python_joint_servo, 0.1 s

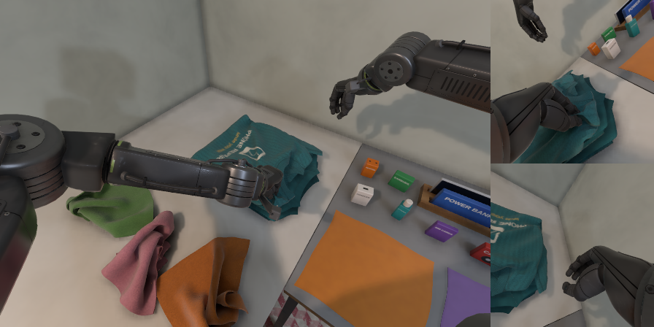R joints 121 66 -120 97 82 -53 32, 580 -357 1011, 2 0 -100, 100 4 2, 12, tips 13 29 103, 18 52 105, 3 55 105, -11 52 102, -24 54 92. L joints 94 7 -113 103 38 -45 79, 459 -154 875, 12 -13 -98, -67 73 -18, 2, tips 13 -32 105, 18 -44 106, 3 -47 104, -11 -42 103, -23 -41 92. Torso joints 672. Base. Head -12 46. Camera 133 -18 1344, 68 -14 -72, -20 -98 0
right.servo_j([2.103, 1.154, -2.087, 1.694, 1.431, -0.930, 0.560])
right.gripper.move(0.012)
right.move_thumb(0.013, 0.029, 0.103)
right.move_index(0.018, 0.052, 0.105)
right.move_middle(0.003, 0.055, 0.105)
right.move_ring(-0.011, 0.052, 0.102)
right.move_little(-0.024, 0.054, 0.092)
left.servo_j([1.645, 0.118, -1.965, 1.800, 0.660, -0.777, 1.377])
left.gripper.move(0.002)
left.move_thumb(0.013, -0.032, 0.105)
left.move_index(0.018, -0.044, 0.106)
left.move_middle(0.003, -0.047, 0.104)
left.move_ring(-0.011, -0.042, 0.103)
left.move_little(-0.023, -0.041, 0.092)
torso.move(0.672)
base.move(0.000, 0.000, 0.000)
head.move(-0.201, 0.799)

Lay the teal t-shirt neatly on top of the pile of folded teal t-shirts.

right.servo_j([2.017, 1.127, -2.085, 1.699, 1.472, -0.840, 0.450])
right.gripper.move(0.010)
right.move_thumb(0.013, 0.027, 0.105)
right.move_index(0.018, 0.050, 0.106)
right.move_middle(0.003, 0.051, 0.105)
right.move_ring(-0.011, 0.051, 0.102)
right.move_little(-0.024, 0.052, 0.092)
left.gripper.move(0.000)
left.move_thumb(0.016, -0.066, 0.087)
left.move_index(0.016, -0.025, 0.097)
left.move_middle(0.004, -0.040, 0.101)
left.move_ring(-0.011, -0.040, 0.102)
